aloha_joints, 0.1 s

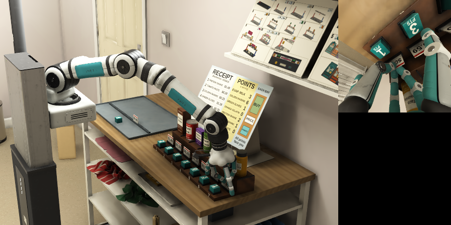R joints 58 67 54 13 52 -62, 493 -600 61, 21 -1 -98, 98 -5 21, 2, tips 0 -7 146, 89 -29 145, 6 8 147, -6 8 147, -89 -29 145. Torso joints 779. Base. Camera -550 -1974 1003, 46 81 -36, 87 -50 0
[1.004, 1.173, 0.948, 0.224, 0.904, -1.081, 0.01, 0.000, -0.007, 0.146, 0.089, -0.029, 0.145, 0.006, 0.008, 0.147, -0.006, 0.008, 0.147, -0.089, -0.029, 0.145, 0.779, 0.000, 0.000, 0.000]

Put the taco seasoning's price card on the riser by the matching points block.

[1.004, 1.174, 0.949, 0.225, 0.902, -1.081, 0.01, 0.000, -0.008, 0.146, 0.090, -0.029, 0.145, 0.006, 0.009, 0.147, -0.006, 0.009, 0.147, -0.090, -0.029, 0.144, 0.779, 0.000, 0.000, 0.000]
